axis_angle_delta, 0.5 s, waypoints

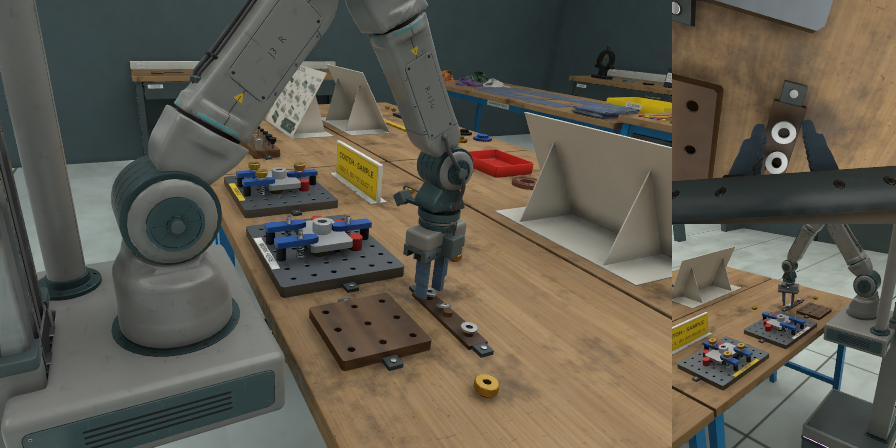R 489 13 29, 0 0 -100, 96 29 0, 37. Base. Camera 10 -590 460, 40 83 -39, 91 -42 3

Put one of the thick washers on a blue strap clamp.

position: 0.0 0.0 0.0; rotation: 0.03 -0.13 -0.99 0.4; gripper: 0.0
base: 0.0 0.0 0.0
